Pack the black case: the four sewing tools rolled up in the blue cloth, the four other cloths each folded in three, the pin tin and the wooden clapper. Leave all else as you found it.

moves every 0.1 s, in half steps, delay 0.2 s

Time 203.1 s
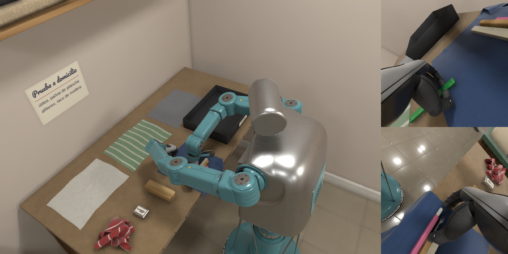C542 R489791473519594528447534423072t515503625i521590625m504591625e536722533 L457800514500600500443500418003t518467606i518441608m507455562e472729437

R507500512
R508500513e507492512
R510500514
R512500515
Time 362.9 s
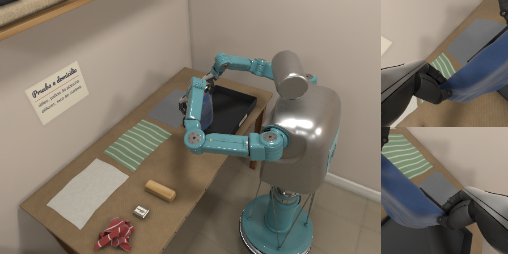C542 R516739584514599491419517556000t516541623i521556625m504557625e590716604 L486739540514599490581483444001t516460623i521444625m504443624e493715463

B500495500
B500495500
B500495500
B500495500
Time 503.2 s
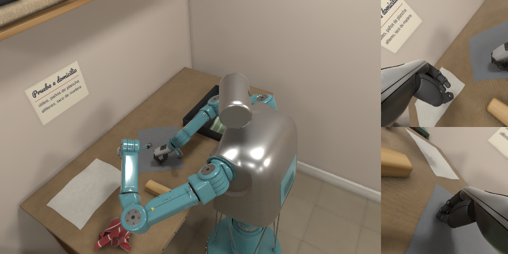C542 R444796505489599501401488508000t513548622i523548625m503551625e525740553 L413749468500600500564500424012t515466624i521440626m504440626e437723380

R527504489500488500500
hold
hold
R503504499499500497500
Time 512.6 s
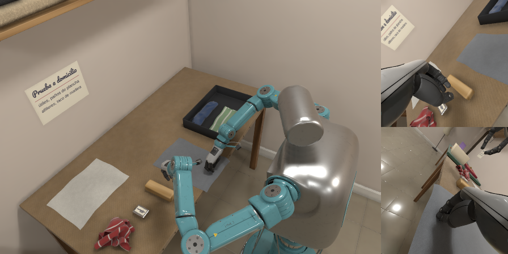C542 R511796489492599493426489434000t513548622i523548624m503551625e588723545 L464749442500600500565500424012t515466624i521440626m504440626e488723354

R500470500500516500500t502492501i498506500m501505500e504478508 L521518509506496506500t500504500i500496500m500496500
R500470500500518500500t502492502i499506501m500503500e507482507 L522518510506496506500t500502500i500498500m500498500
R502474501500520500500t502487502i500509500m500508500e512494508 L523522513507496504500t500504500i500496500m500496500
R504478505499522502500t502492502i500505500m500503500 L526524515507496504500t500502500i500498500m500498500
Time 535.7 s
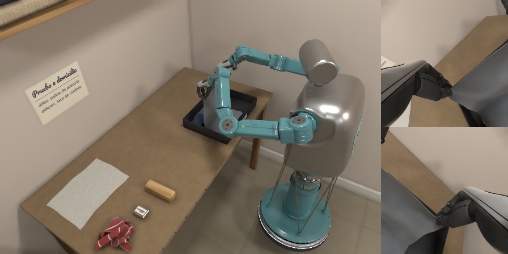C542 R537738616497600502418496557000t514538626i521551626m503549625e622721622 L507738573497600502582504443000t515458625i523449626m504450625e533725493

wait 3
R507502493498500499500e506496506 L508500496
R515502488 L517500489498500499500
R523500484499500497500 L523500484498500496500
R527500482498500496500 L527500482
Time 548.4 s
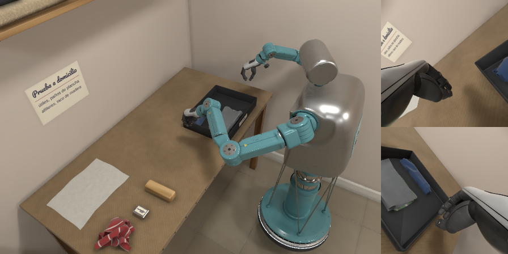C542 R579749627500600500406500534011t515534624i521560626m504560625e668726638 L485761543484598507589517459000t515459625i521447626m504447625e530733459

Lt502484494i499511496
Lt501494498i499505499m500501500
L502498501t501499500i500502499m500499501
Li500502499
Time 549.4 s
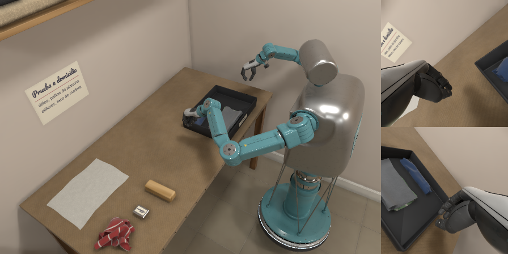C542 R579749627500600500406500534011t515534624i521560626m504560625e668726638 L485761544484598507589518459000t515458624i522448625m504450625e530733459

B512525500
B516533500
R497500498500500500500 B518540500
R498500499 B521547500
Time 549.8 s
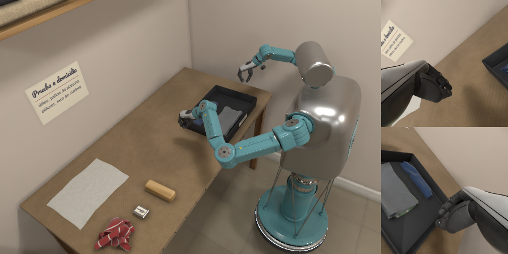C542 R571749623500600500406500534011t515534624i521560626m504560625e662726635 L477761539484598507589518459000t515458624i522448625m504450625e524733456

B524552500
Lt501497499i499503499 B526556501
B527559501
B528561500
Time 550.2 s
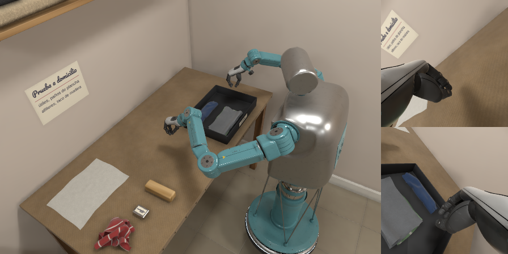C542 R551749611500600500406500534011t515534624i521560626m504560625e643726623 L457761527484598507589518459000t515458624i522448625m504450625e505733445

B528562500
B528562500
B528560500
Li500502499 B526557500
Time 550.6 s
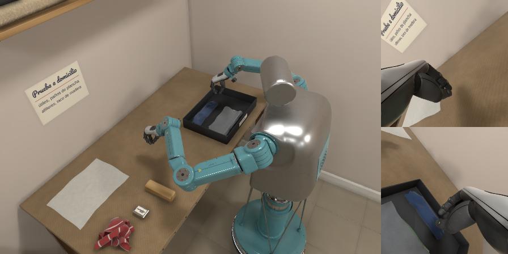C542 R526749595500600500406500534011t515534624i521560626m504560625e618726608 L432761511484598507589518459000t515458624i521448625m504450625e480733429

B524553500
B522549500
B520543500
B517536500
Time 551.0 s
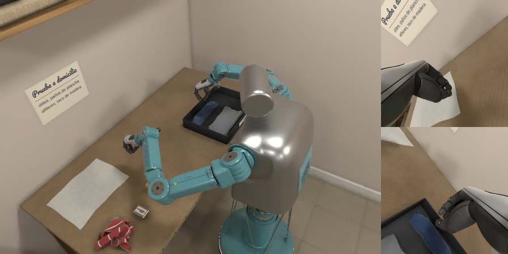C542 R502749581500600500406500534011t515534624i521560626m504560625e594726594 L408761497484598507589518459000t515458624i521448625m504450625e457733415

B513528500
B509520500
B505512500
hold
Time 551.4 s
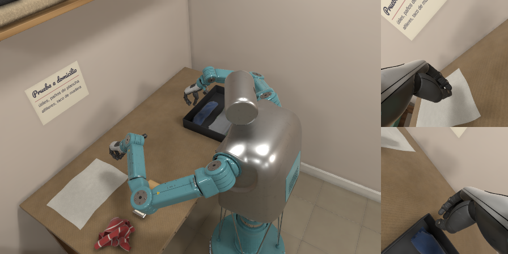C542 R488749573500600500406500534011t515534624i521560626m504560625e578726585 L394761489484598507589517459000t515458624i521448625m504450625e441733406

hold
L486518507 B500500500
L465542513
L450562515
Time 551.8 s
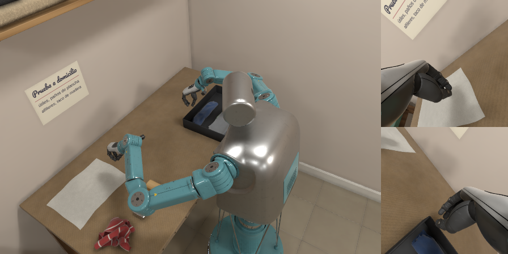C542 R487749572500600500406500534011t515534624i521560626m504560625e576726583 L393761488484598507589518459000t515458624i521448625m504450625e438733404

L443568517
L442572519
L445572518
L454566515
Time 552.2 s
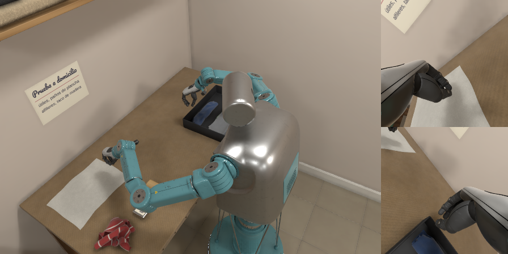C542 R487749572500600500406500534011t515534624i521560626m504560625e576726583 L382774492484599507589517459000t515458624i521448625m504450625e439736409

L463558512
L476546508500500500500
L485536504
L491528503
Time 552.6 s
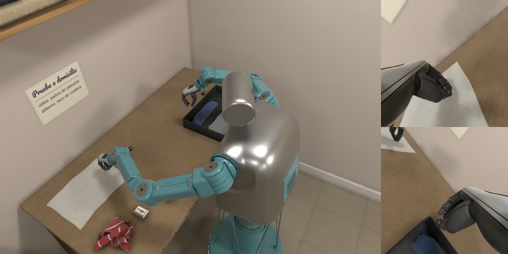C542 R487749572500600500406500534011t515534624i521560626m504560625e575726583 L373787495485599507589517459000t515458624i521448625m504450625e441739419

L494526501498500499500
L497520501
L498516499
L500514500
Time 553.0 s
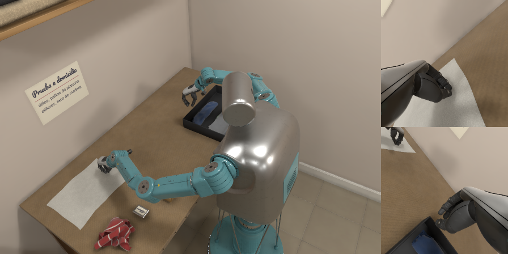C542 R487749572500600500406500534011t515534624i521560626m504560625e575726583 L371793495486599506590516458000t515458624i521448625m504450625e442741423

L500510500
hold
L500504500t501491497i500507498m501503499
Lt502484493i499511495m501505497
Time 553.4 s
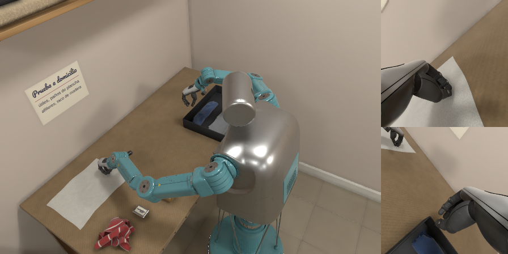C542 R487749572500600500406500534011t515534624i521560626m504560625e575726583 L371796495485599506590516458000t515458624i521448625m504450625e443742424

Lt503482493i498513495m501505497
L502502504i498512495
L513502520501498498500
L525504538499498497500e504496527
L531502547t503484493
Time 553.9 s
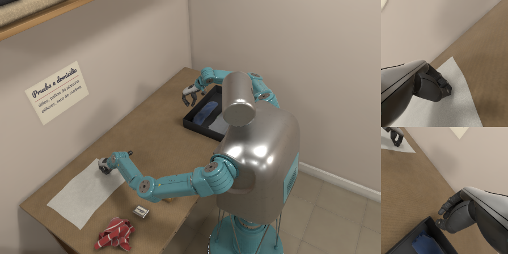C542 R487749572500600500406500534011t515534624i521560626m504560625e576726583 L371796496486599506590516459000t514455623i521448625m505451624e443742424

L533502551499500497500
L532502550499500497500
L532502550498500496500
L534502549
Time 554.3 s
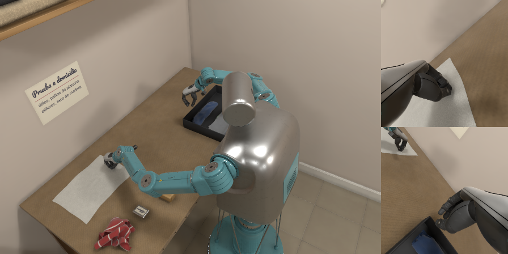C542 R487749572500600500406500534011t515534624i521560626m504560625e575726583 L378796505487599506590514459000t514455623i521448625m505450625e444741430

L534502549499500497500
L533502548499500497500
L534502549
L536502550498502499500
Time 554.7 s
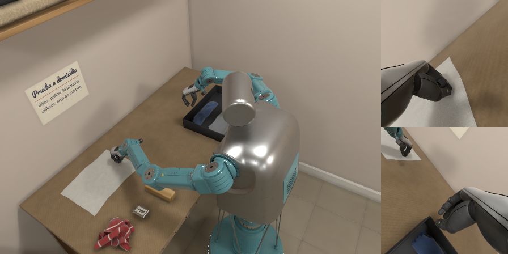C542 R487749572500600500406500534011t515534624i521560626m504560625e575726583 L385796515489599505591512459000t514455623i521448625m505450624e447741439

L537502549
L537502546
L537502546500502500500
L539502545
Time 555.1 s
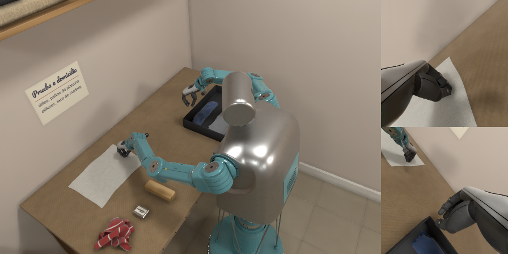C542 R487749572500600500406500534011t515534624i521560626m504560625e575726583 L392796525490599504590511458000t514455623i521448625m505450624e452740448

L541502544500504500500
L542502542501506498500e519488529
L543502540501506498500e516484527
L544502539500506500500e513486523
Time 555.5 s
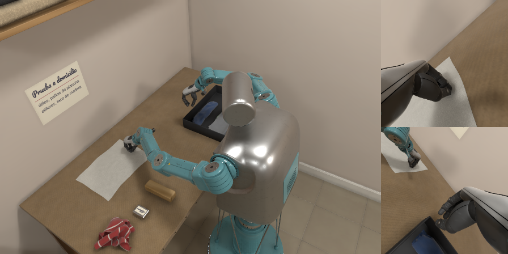C542 R487749572500600500406500534011t515534624i521560626m504560625e575726583 L400796535490599504589511456000t514455623i521448625m505450624e457739455

L546502535500508500500e511492519
L550502533500510500500e508494513
L551502529500510500500e503496507
L553502525500512500500e497496501
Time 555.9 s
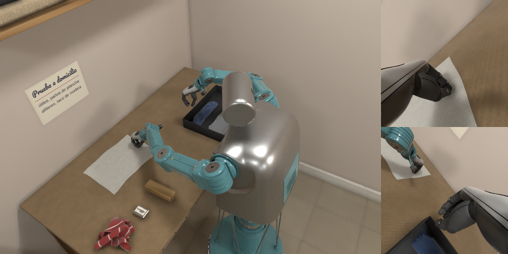C542 R487749572500600500406500534011t515534624i521560626m504560625e575726583 L410796542491599505587511452000t514455623i521448625m505450624e460736460

L553502521501514498500e492496497
L557502516499514497500
L557502512498516499500
L559504508500516500500
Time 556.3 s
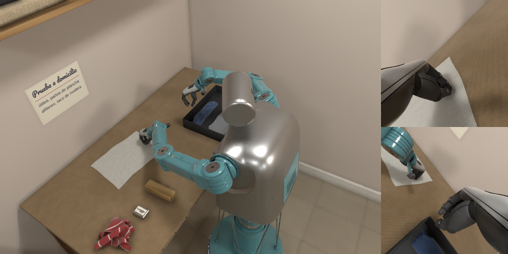C542 R487749572500600500406500534011t515534624i521560626m504560625e575726583 L421796547491599506582511444000t514455623i521448625m505450624e459735460

L559504505500518500500
L560504499498520499500
L560502497498520499500
L559502491499520497500
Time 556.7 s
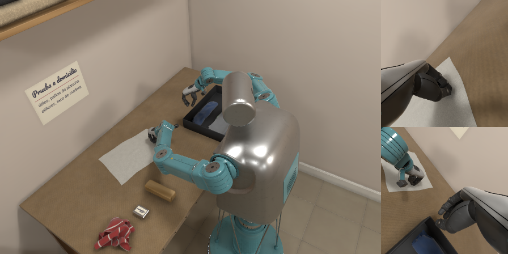C542 R487749572500600500406500534011t515534624i521560626m504560625e576726583 L433796549491599507575511435000t514455623i521448626m505450624e458737457

L553504489501518498500
L533504490500512500500
L512502496
hold
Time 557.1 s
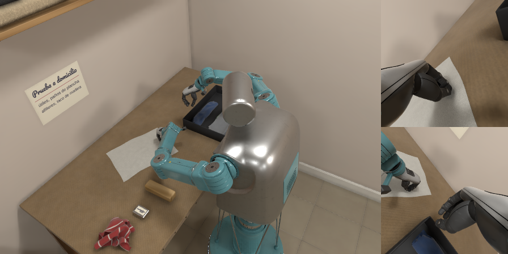C542 R487749572500600500406500534011t515534624i521560626m504560625e576726583 L445796547493599509566511425000t514455623i521448626m505450624e455739453

hold
L522502493498508499500
L543504483498518499500
L553504475500522500500
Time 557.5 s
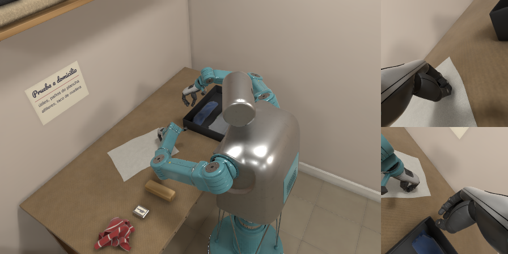C542 R487749572500600500406500534011t515534624i521560626m504560625e576726583 L446796547493599508565511424000t514455623i521448626m505450624e455739452

L550504471500522500500
L549504470498522499500
L548502467498524499500
L548504464498524499500e481500468
